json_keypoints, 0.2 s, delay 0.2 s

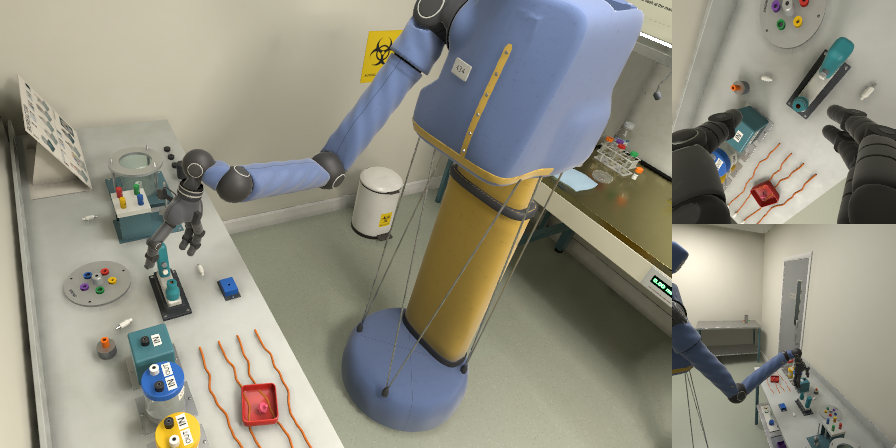R 923 -197 210, 33 1 -94, -86 -40 -31, 111, tips 0 -68 177, 15 66 178, -15 66 179. Base. Camera 1231 767 1137, -52 -58 -62, -81 57 14
{"arm": {"points": [883.0, -198.2, 323.7, 979.6, -171.2, 230.7, 866.2, -223.7, 190.3], "thumb": [0.0, -67.7, 176.6], "index": [15.2, 66.3, 177.9], "middle": [-15.2, 66.0, 178.5]}, "base": [0.0, 0.0, 0.000]}

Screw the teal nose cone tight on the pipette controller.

{"arm": {"points": [865.3, -199.9, 366.4, 963.8, -152.9, 283.7, 879.6, -243.6, 237.4], "thumb": [0.0, -68.4, 176.2], "index": [15.2, 66.7, 177.9], "middle": [-15.2, 67.1, 178.3]}}
